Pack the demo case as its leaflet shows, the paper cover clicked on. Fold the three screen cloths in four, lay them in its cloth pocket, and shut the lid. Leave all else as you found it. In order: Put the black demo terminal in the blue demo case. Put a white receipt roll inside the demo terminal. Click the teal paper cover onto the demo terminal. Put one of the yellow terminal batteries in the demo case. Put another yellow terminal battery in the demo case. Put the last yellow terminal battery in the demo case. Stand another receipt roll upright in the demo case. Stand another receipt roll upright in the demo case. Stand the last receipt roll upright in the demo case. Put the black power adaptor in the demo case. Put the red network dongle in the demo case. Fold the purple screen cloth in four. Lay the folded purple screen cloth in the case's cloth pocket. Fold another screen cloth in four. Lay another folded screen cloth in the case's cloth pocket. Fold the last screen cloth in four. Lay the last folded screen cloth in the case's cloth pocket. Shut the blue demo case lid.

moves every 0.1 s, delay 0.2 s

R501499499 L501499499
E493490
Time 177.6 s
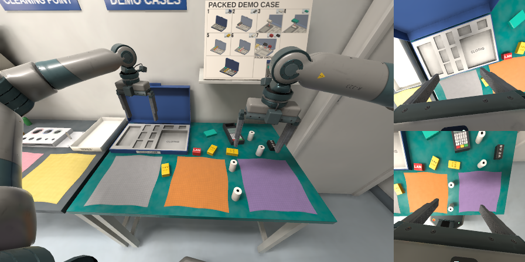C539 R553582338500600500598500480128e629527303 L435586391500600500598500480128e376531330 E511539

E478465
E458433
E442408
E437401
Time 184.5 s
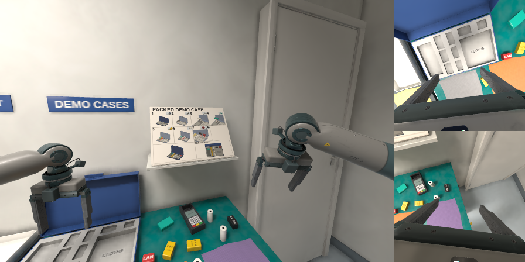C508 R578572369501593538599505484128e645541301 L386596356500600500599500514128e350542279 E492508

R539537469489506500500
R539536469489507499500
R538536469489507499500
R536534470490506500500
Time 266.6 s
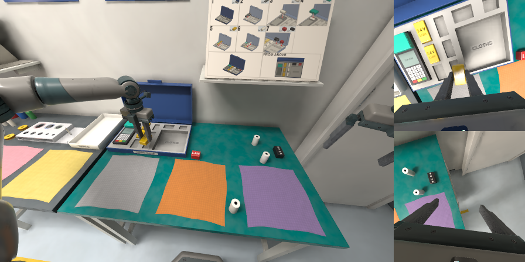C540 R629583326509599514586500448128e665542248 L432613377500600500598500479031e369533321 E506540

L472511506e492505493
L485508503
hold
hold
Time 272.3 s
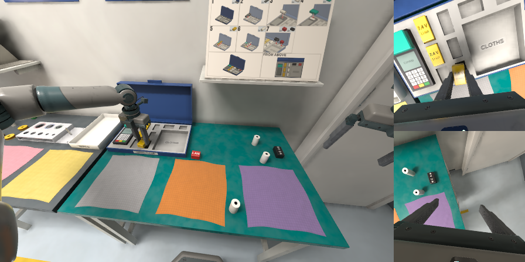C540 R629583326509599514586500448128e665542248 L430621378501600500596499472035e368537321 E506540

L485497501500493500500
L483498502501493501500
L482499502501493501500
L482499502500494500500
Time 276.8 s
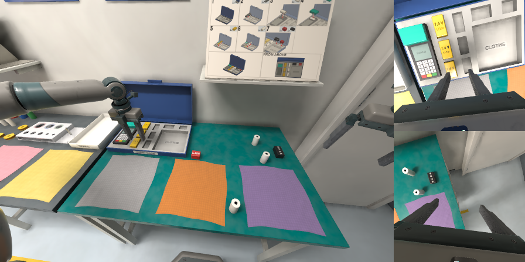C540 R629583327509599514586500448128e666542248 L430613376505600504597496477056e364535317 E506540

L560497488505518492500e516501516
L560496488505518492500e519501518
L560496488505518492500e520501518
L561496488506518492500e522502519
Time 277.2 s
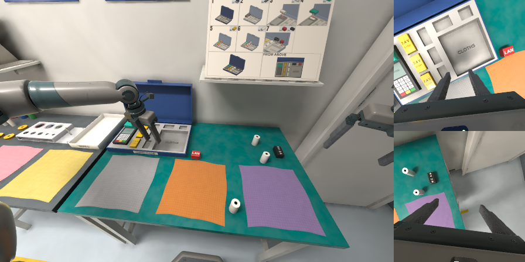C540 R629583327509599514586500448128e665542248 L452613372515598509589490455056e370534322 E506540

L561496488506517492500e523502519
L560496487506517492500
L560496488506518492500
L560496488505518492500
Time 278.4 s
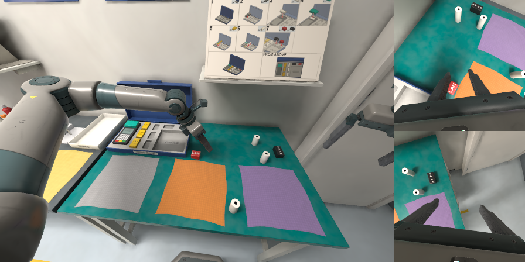C540 R629583326509599514586500448128e665542248 L517611361546588508540487409056e403539343 E506540

L554504495504513494500e541514513
L554504496505513493500e540514511
L554504496505513493500
L553503495505514494500
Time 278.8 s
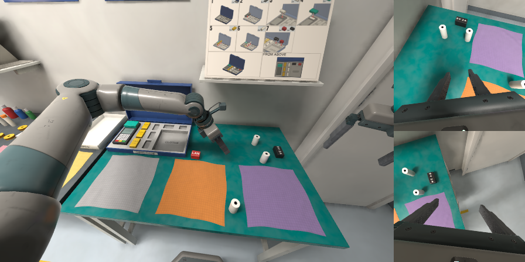C540 R628583326509599514586500448128e665542248 L537613360553585504523490403056e418544348 E506540

L553503495505514494500
L553503495505513494500
L553504495505513494500e545518503
Re500500501 L553503496505513494500e544518500
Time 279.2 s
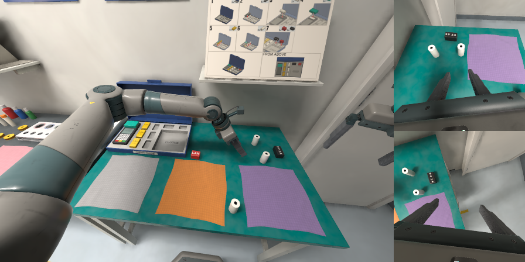C540 R628583326509599514586500448128e665542248 L557614358559581498505494400056e433550351 E506540

L550503496504512494500e544518499
Re500497501 L534501497503508495500
L515501498
L502498499
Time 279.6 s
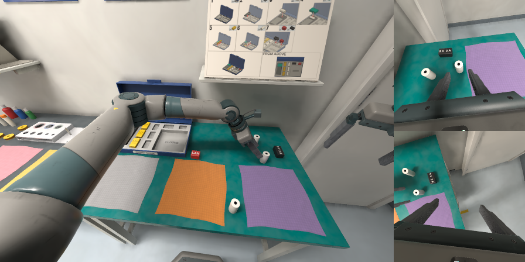C540 R628582326509599514586500448128e665542248 L575615357563577493490499401056e448555351 E506540

hold
L499499499500500500500
hold
hold
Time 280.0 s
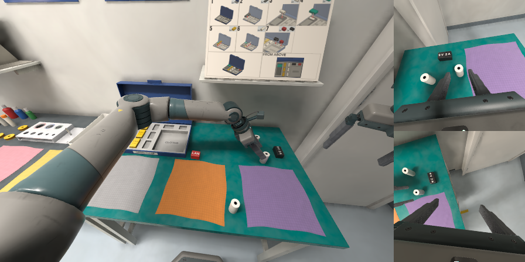C540 R628583326509599514586500448128e665542248 L576616357564576493489500401056e448556351 E506540

hold
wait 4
L503508499
L508517498
L512523497
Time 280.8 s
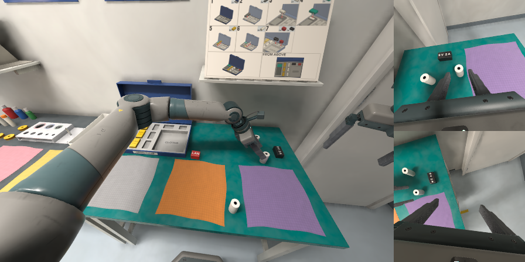C540 R628583326509599514586500448128e665542248 L576616357564576493489500401056e449556350 E506540

L512523497501500500500
L508517498
L505511498
L503506499
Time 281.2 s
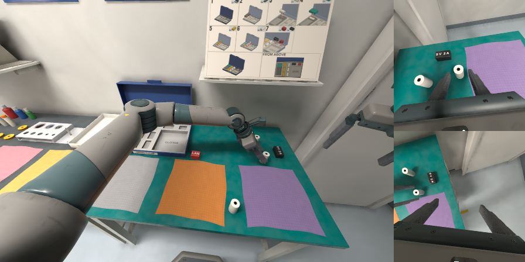C540 R628583326509599514586500448128e665542248 L580624357564577493489500401056e453562349 E506540

L502505499
hold
hold
hold
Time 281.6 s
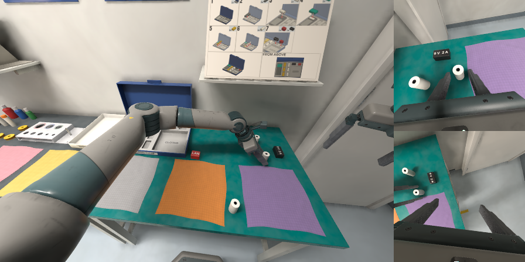C540 R628583326509599514586500448128e665542248 L582627356564577493489500401056e455564349 E506540

L499499499500500500460
L499499499500500500460
L499499499500500500460
hold
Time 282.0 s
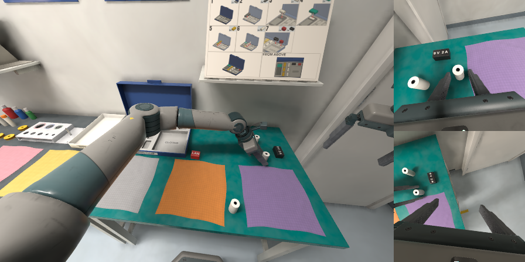C540 R628583326509599514586500448128e665542248 L582627356564577493489500401029e455564349 E506540

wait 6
L497490499
L495481500
L494474500
L494474500
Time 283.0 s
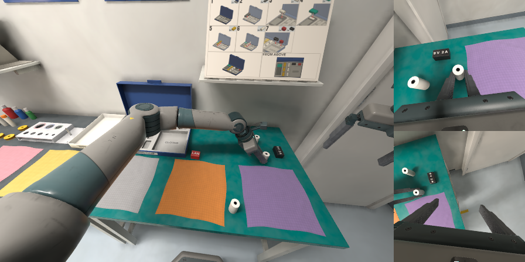C540 R628583326509599514586500448128e665542248 L581626356564577493489500401029e454562349 E506540

L491476499
L487477501
L477483503504504503500e486482502
L467489504509508507500
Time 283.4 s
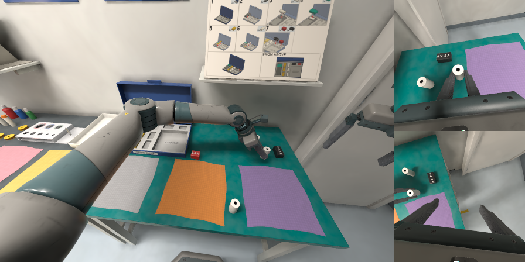C540 R628583326509599514586500448128e665542248 L579617357564577493489500401029e451557350 E506540

L459494505512511510500
L454497506512511511500
L452497507512511510500
L450498508512511510500e474480499
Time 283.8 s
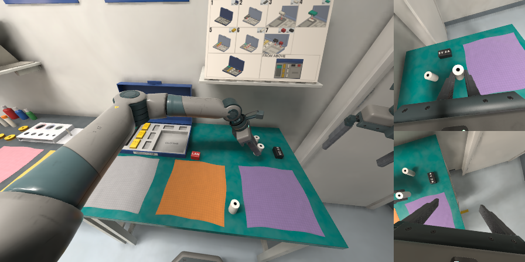C540 R628584326509599514586500448128e665542248 L567615358557582496479510403029e443550351 E506540

L450498508513512511500e476478498
L451497507512512511500e477479497
L452497507512512511500e476480496
L451497508512511510500
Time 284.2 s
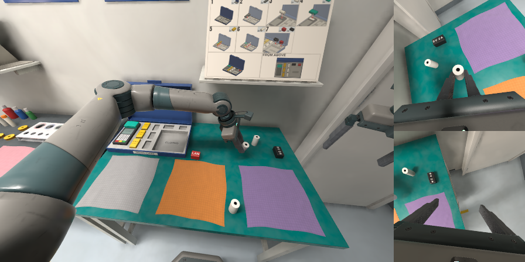C540 R628583326509599514586500448128e665542248 L550613362546589502464521409029e434541350 E506540

L451497508513511511500
L451497508513511511500
L451497508512511511500
L451497508512511510500e474483492
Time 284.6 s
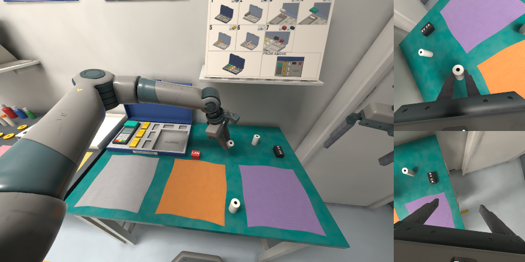C540 R628582326509599514586500448128e665542248 L532612365535593511448529420029e424534348 E506540

L452496509512511510500
L452497509512511511500
L452497511512511511500
L453497513513512510500
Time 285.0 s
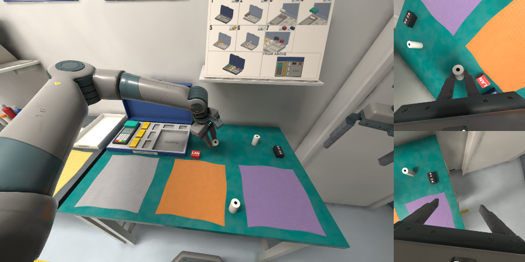C540 R628582326509599514586500448128e665542248 L515611368525594522433533433029e414529345 E506540

L453498515513512510500
L454498516513511510500e474492489
L455498518512510510500
L456499520512510510500
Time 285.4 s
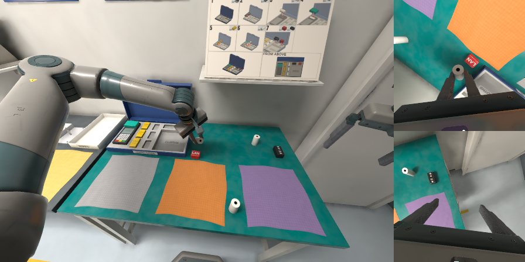C540 R628582326509599514586500448128e665542248 L498611373518592534420533450029e403526341 E506540

L456500522512511510500
L457500524512511510500
L458500526512511510500
L458501527512510510500e476501487
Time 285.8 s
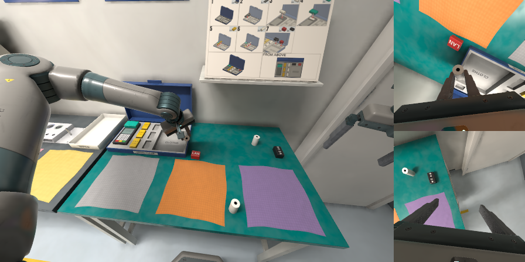C540 R629583326509599514586500448128e665542248 L482611381512588546410529466029e393526336 E506540

L458501528513510510500
L459501529513510510500
L460500529512511509500
L460501530512511509500
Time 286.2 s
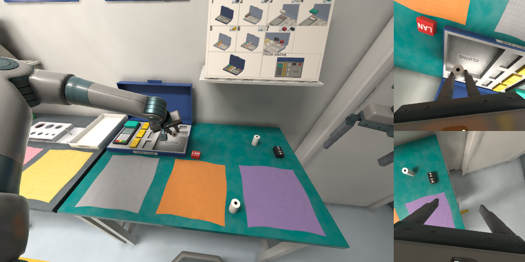C540 R629583326509599514586500448128e665542248 L467611392508582557404521483029e384527331 E506540

L459501530512511509500
L460501529513511510500
L462501527513511510500e475520484
L465502526512510509500e477523485
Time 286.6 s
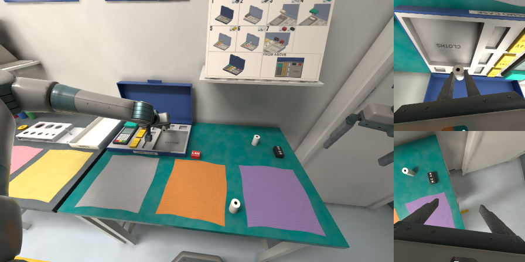C540 R629583326509599514586500448128e665542248 L453612403508573568401511499029e374530325 E506540

L473504521508506506500
L480506517
L488508513
L491509511
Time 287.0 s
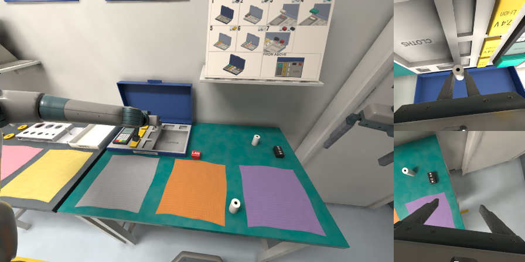C540 R629582326509599514586500448128e666542248 L442613412508565576401501511029e368536321 E506540

L493510510
L493509509
L495506506
hold
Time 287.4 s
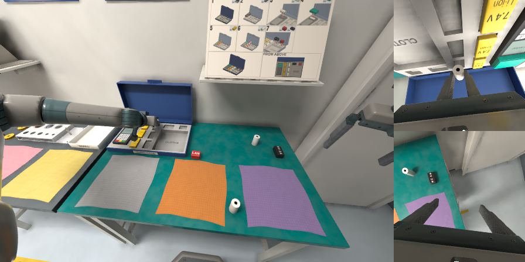C540 R629582327509599514586500448128e665542248 L438617417508565576401500511029e368539322 E506540

hold
hold
hold
hold
hold
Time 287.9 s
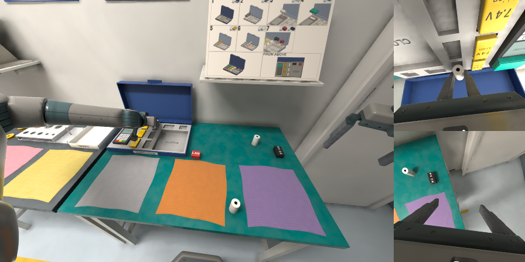C540 R629582326509599514586500448128e665542248 L437618418508565576401500511029e368539322 E506540

L500499499
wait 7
L500501500
L501503500
L501504500
L500503500
L499502500
L499502499
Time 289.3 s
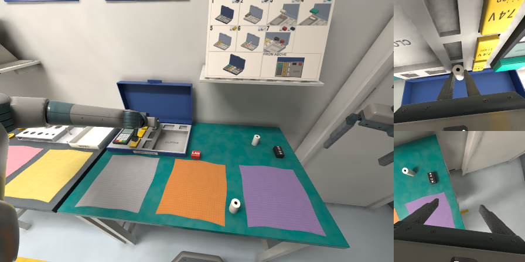C540 R629583326509599514586500448128e665542248 L438620418508565576401500511029e369540323 E506540

L499503499
L500503499
hold
L500500499
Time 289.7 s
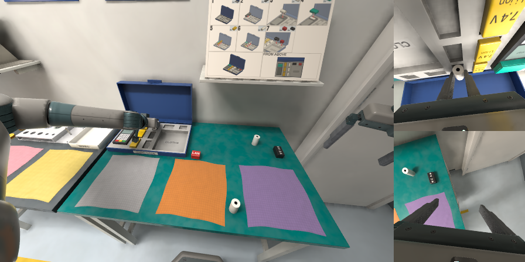C540 R629582326509599514586500448128e665542248 L438621418508565576401500511029e369541323 E506540

hold
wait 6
L499499499500500500510
hold
hold
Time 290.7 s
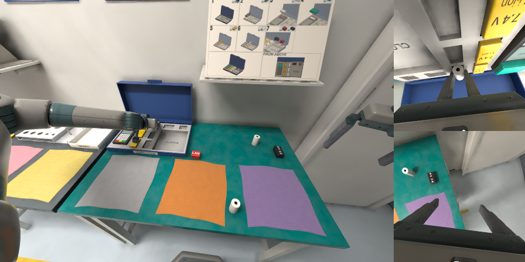C540 R629582326509599514586500448128e665542248 L438622418508565576401500511031e369541323 E506540

hold
hold
hold
hold
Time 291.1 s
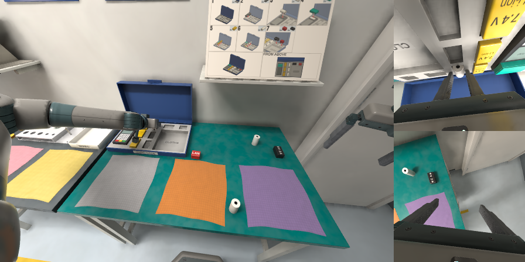C540 R629582326509599514586500448128e665542248 L438622418508565576401500511039e369541323 E506540

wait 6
Re500494500 L499492496
L499486492
L499480490
L500481489
L501481489
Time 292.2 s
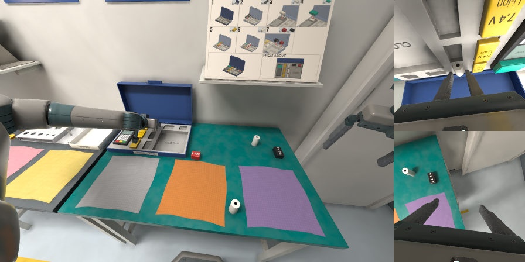C540 R629584327509599514586500448128e666542247 L437620417508565576401500510039e368540321 E506540

L503484489500500499518
L508488487496496496500
L514493485491492493500
L519497484488490491500
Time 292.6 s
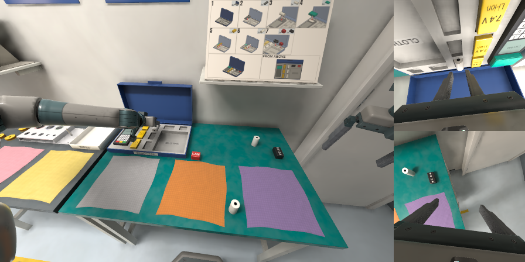C540 R629584327509599514586500448128e666542248 L438614413508565576401501510053e366537320 E506540

L522500483488489490500
L523501482487489490500
L523501482487488490500
L524501482487489490500
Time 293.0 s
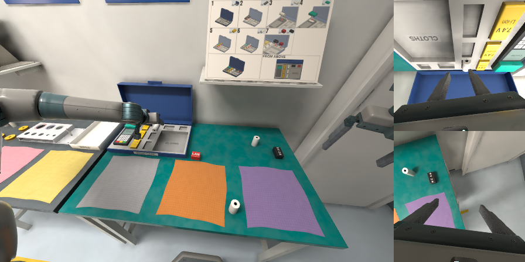C540 R629584327509599514586500448128e665542248 L445613407507574567401513497057e371534323 E506540

L524501482487489490500
L524501482487489490500e516493511
L524500482488489490500
L524500482488489490500
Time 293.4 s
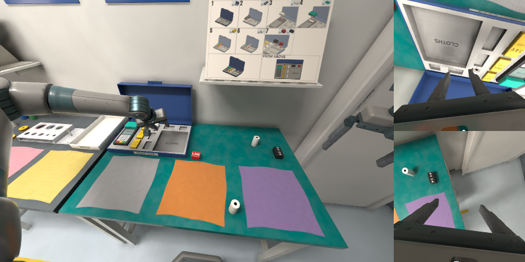C540 R629584326509599514586500448128e665542248 L454614401508583555405523480057e376532327 E506540

L524500482487489490500
L525500482487489490500
L525499482487489490500
L525499482488488490500
